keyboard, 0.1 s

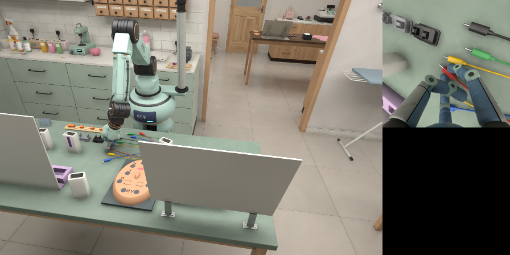R -393 735 954, -40 91 14, 85 42 -30, 21, tips 0 28 102, 11 4 149, -15 4 149. Base. Camera 755, 2 54 84, 100 -4 0

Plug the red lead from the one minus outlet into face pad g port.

> d3 r11 j1 z3 index 4 3 0 middle 0 3 0
